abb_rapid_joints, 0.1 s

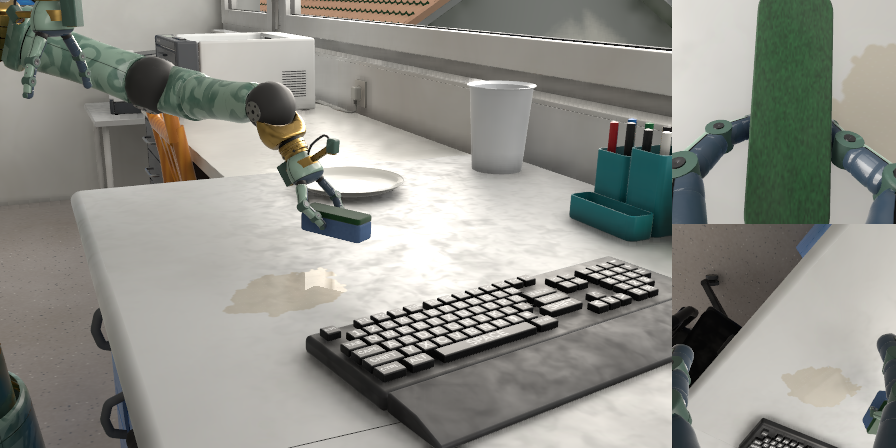R joints 113 25 -85 106 108 -98 -8, 357 -18 1015, 0 0 -100, 0 100 0, 83, tips 0 -50 96, 0 49 97. L joints 73 24 -60 52 54 -57 102, 629 161 831, 56 -12 -82, -22 -98 0, 25, tips 0 20 95, 0 -15 95. Torso joints 309. Camera 1013 -728 1126, -37 88 -30, 92 39 0
T_ROB_R: MoveAbsJ [112.8,25.2,-84.8,105.6,107.6,-97.5,-7.7], vmax, fine, tool0;
T_ROB_R: g_MoveTo 83.2;
T_ROB_R: Set_thumb [0.0,-49.5,96.4];
T_ROB_R: Set_index [0.0,49.0,96.9];
T_ROB_L: MoveAbsJ [72.8,23.6,-60.3,52.0,54.3,-56.9,101.9], vmax, fine, tool0;
T_ROB_L: g_MoveTo 24.8;
T_ROB_L: Set_thumb [0.0,20.2,94.9];
T_ROB_L: Set_index [0.0,-15.5,95.2];
Set_torso [309.5];

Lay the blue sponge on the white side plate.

T_ROB_R: MoveAbsJ [112.9,25.2,-84.8,105.6,107.6,-97.6,-7.8], vmax, fine, tool0;
T_ROB_L: MoveAbsJ [72.2,32.2,-60.7,60.7,54.8,-60.6,108.0], vmax, fine, tool0;
T_ROB_L: g_MoveTo 10.2;
T_ROB_L: Set_thumb [0.0,-9.8,78.9];
T_ROB_L: Set_index [0.0,23.2,63.7];
